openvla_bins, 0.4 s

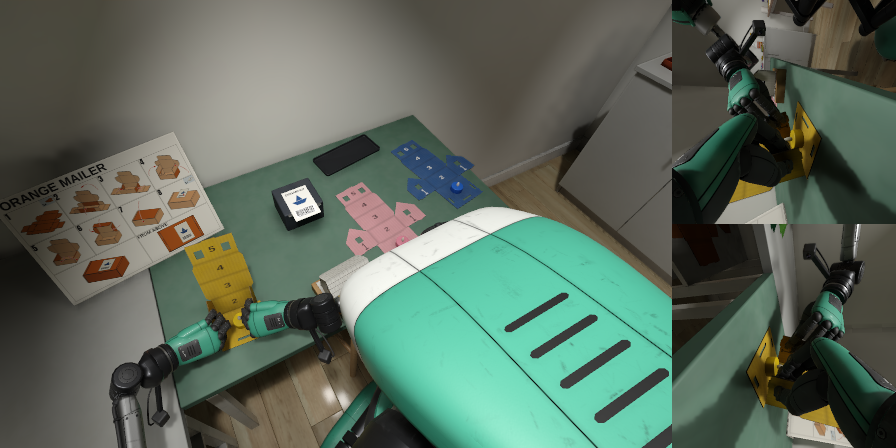R -191 220 864, -43 -3 90, -86 30 -41, 0, tips 13 35 123, 21 47 123, 4 47 124, -12 48 122, -27 51 110. L -279 244 843, -1 -17 98, -97 24 3, 0, tips 13 -39 124, 21 -51 125, 4 -52 124, -12 -51 122, -28 -53 110. Base. Camera 861, -2 -60 -80

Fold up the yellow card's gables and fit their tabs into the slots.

129 134 131 137 125 129 0 129 128 128 127 127 128 128 127 128 128 128 128 128 128 128 129 134 131 137 125 129 0 129 128 128 128 128 128 128 128 128 128 128 128 128 128 128 128 128 128
